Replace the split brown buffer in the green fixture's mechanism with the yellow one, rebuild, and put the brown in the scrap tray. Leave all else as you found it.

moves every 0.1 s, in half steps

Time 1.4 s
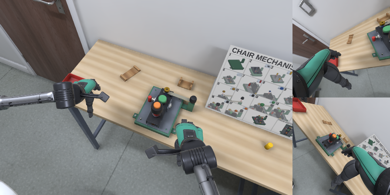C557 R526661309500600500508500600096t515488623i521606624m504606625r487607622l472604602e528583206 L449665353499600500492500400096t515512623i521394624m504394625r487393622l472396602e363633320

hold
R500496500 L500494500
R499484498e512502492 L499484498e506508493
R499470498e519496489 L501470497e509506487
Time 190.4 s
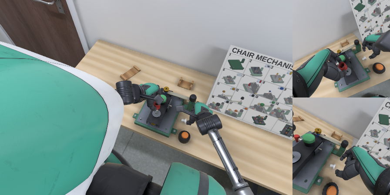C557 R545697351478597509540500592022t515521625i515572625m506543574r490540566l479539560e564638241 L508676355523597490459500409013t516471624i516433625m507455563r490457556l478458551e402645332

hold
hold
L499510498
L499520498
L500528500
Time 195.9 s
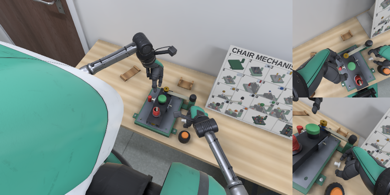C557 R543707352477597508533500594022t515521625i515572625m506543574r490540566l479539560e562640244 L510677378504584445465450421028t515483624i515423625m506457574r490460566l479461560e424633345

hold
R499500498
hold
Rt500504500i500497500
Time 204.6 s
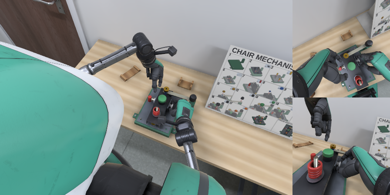C557 R527699366472581551542463583007t515532624i516562625m507545563r490543556l478542551e539653238 L510677378504584445465450421028t515483624i515423625m506457574r490460566l479461560e424633345

R496498502
R500500500
hold
hold
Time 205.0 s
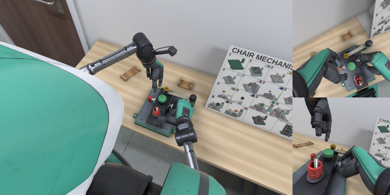C557 R527699366472581551542463583007t515532624i516562625m507545563r490543556l478542551e539653238 L510677378504584445465450421028t515483624i515423625m506457574r490460566l479461560e424633345

hold
hold
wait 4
R500498500500502500500
R501498497499508498500
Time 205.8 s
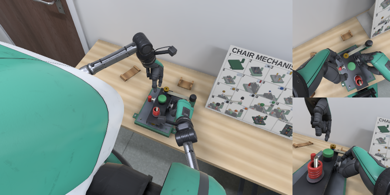C557 R527699366472581551542463583007t515532624i516562625m507545563r490543556l478542551e539653238 L510677378504584445465450421028t515483624i515423625m506457574r490460566l479461560e424633345

R501498497499510498500
R502498499
hold
R500500500500502500500
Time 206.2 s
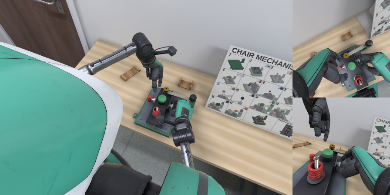C557 R527699366475582552546463581007t516532624i516562625m507545563r490543556l478542551e534655237 L510677378504584445465450421028t515483624i515423625m506457574r490460566l479461560e424633345

hold
R498498501
hold
R496498502
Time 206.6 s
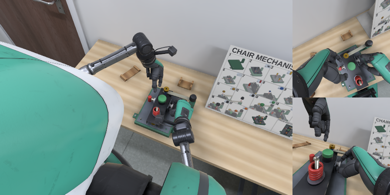C557 R527699366475582552546463581007t516532624i516562625m507545563r490543556l478542551e533655237 L510677378504584445465450421028t515483624i515423625m506457574r490460566l479461560e424633345

R496500502
hold
R498500501
hold
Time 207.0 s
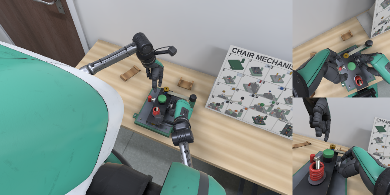C557 R527699366475582552546463581007t516532624i516562625m507545563r490543556l478542551e533655237 L510677378504584445465450421028t515483624i515423625m506457574r490460566l479461560e424633345

R496498502
R496500502
R496500502
hold
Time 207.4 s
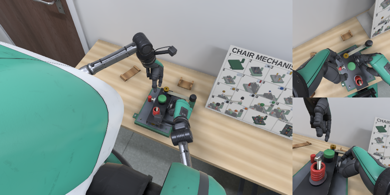C557 R526699366475582552546463581007t515532624i516562625m507545563r490543556l478542551e532655238 L510677378504584445465450421028t515483624i515423625m506457574r490460566l479461560e424633345

hold
hold
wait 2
R498500501
Rt503511497i501488496
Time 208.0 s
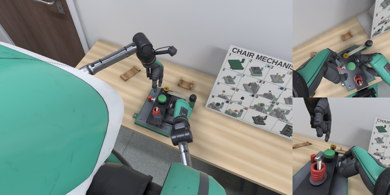C557 R526699366475582552546463581007t515532624i516562625m507545563r490543556l478542551e532655238 L510677378504584445465450421028t515483624i515423625m506457574r490460566l479461560e424633345

hold
hold
hold
Rt502505499i501494498
Rt500501500i500500501
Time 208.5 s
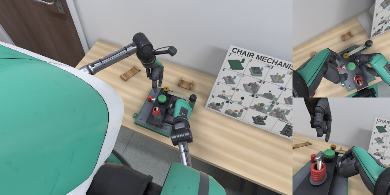C557 R526699366475582552546463581007t514532624i515563625m507545563r490543556l478542551e532655238 L510677378504584445465450421028t515483624i515423625m506457574r490460566l479461560e424633345

Rt500499500i500501500
Rt500498500i500501500
Rt501497500i500501499
Rt501497500i500502500
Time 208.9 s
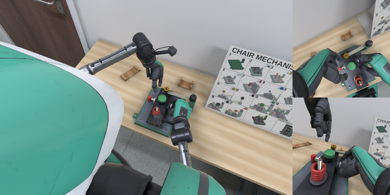C557 R526699366475582552546463581010t513530624i515565625m507545563r490543556l478542551e532655238 L510677378504584445465450421028t515483624i515423625m506457574r490460566l479461560e424633345

Rt502494500i500504500m500500503r500499504l500498503
Rt502494500m500500505l500499503
Rt502494501m500500506r500498507l501498506
Rt503495501l501500503
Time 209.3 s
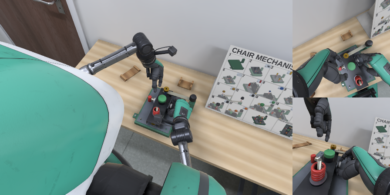C557 R526699366475582552546463581017t513525624i515569626m507544568r490541562l478540556e532655238 L510677378504584445465450421028t515483624i515423625m506457574r490460566l479461560e424633345

R502498499m500501504r500501503l500500503
R505498498m500500502r500500502l500500502
R512498497t503498500m500500502r500500502
R514498496m499500502
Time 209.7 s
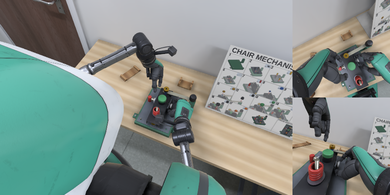C557 R528699366475582552546463581020t517522625i515569626m507544571r490541565l478540558e533655237 L510677378504584445465450421028t515483624i515423625m506457574r490460566l479461560e424633345

R512498497t499502500r500499501l500500501
Rm500500502r500499501
Rt499503500
Rt499502500m500499501l501499501
Rt500505500i500495500m500499501
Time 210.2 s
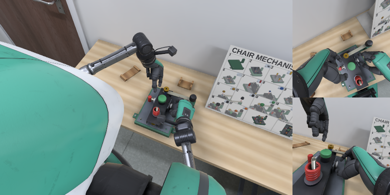C557 R529698366475582552546463580017t515524625i515569626m506544574r490540566l478540559e535655237 L510677378504584445465450421028t515483624i515423625m506457574r490460566l479461560e424633345

Rt500505500
Rt500505500i500494500
Rt499505500i500495500
Rt500502499i500497499
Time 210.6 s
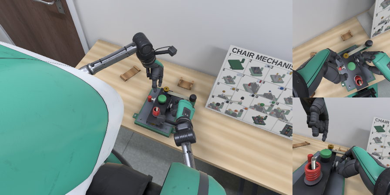C557 R529698366475582552546463580008t515530625i515563626m506543574r490540566l479539560e535655237 L510677378504584445465450421028t515483624i515423625m506457574r490460566l479461560e424633345

Rt500506498i501493498m500500498r500500499l500500499
Rt500501500i500498500m499500500r500501500l500501500
Rt500504499i500496499m500500499r500500499l500500499
Rt501507498i501493498m500500497r500500497l500500498
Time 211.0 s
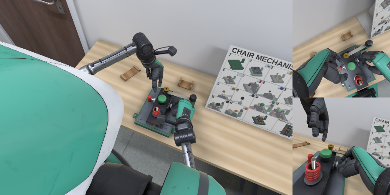C557 R529698366475582552546463580002t515534624i516558625m506543573r490540566l479539559e535655237 L510677378504584445465450421028t515483624i515423625m506457574r490460566l479461560e424633345

Rt500499501i500502501m500500501r500500501l500500501
Rl500500501
R498500501r500500502
R495500502
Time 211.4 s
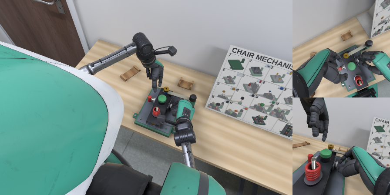C557 R529698366475582552546463580003t515533624i516560626m506543574r490540566l478539559e535655237 L510677378504584445465450421028t515483624i515423625m506457574r490460566l479461560e424633345

R493500503
R491498504
R491498504
R491498504
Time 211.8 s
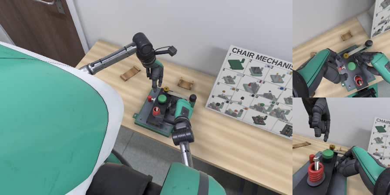C557 R527698366475582552546463581004t514533625i516560626m506543574r490540566l478539559e533655238 L510677378504584445465450421028t515483624i515423625m506457574r490460566l479461560e424633345

R493500503
hold
Rt503500500
hold
Rt504500500
Ri499501499
Rt505500500
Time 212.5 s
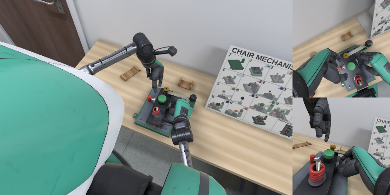C557 R526699367475582552546463581004t513533624i516560626m506543574r490540566l478539559e533655238 L510677378503584445465450421028t515483624i515423625m506457574r490460566l479461560e424633345

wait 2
Rt504501500
Rt503506499i501496499m500500499r500500499
Rt502510498i501492498m500500497r500500497l501500497
R503494497t503506499i501496499m500500498r500500498l501500498 L491500500504504498500t500499500i500501500
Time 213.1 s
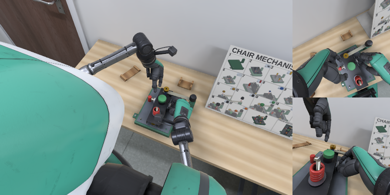C557 R527699367475582552546463581000t513537623i516558624m506544573r490540564l479539558e533655238 L510677378503584446464450421028t515483624i515423625m506457574r490460566l479461560e424633345

R516488486t502491501i499509501l500500499 L476502500510510498500t500495499i500505499m500500499r500500499l500500499
R525478472497490493500t502474502i499525502m500500502r500500502l500500502 L454506501517520495500t500498500i500502500m500500501r499500500l500501500
R525470458490474483500t500471501i499528501 L432510500525532493500t500498500i500502500m499500500r499500500
R519464450484460474500 L415512496532540493500t500495500i500505500m500500499r500500499l500500499
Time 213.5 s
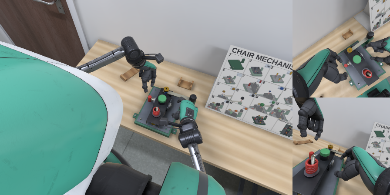C557 R531694360476586546533463587035t515513625i515582626m506544574r490540566l479539559e544651234 L498679379498591459449464422024t516480624i515426625m506457574r489460566l478461560e413636344

R512464444479450468500 L406514496535544491500t499500500i500501500m500499500r501500500l501500500
R508468439477444464500 L400514496537546490500t500496499i500505499m500500499l501500499
R509474437477442462500 L398516497537546490500t500502500i500498500m500500501r500500501l500500501
R515488434474444466500 L398516497535546491500
